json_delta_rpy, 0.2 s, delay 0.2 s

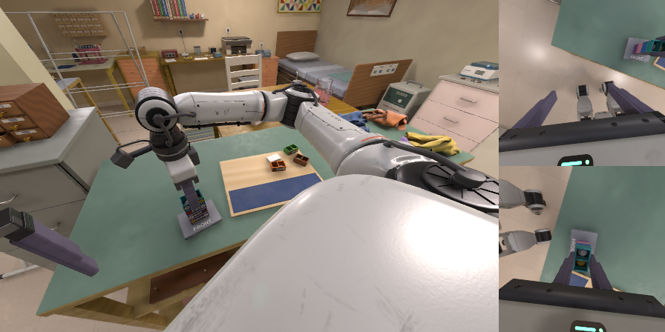R 425 -161 112, 0 0 -100, 96 -27 0, 35. L 348 106 226, 0 0 -100, 0 -100 0, 128. Base. Head -48 43. Camera 123 -61 495, 49 -55 -68, -75 -66 0

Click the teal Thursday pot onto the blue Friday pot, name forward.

{"right": {"position": {"x": 1.6, "y": 1.2, "z": 13.2}, "rotation": {"roll": 0.0, "pitch": -0.9, "yaw": 0.0}, "grip": 0.20}}
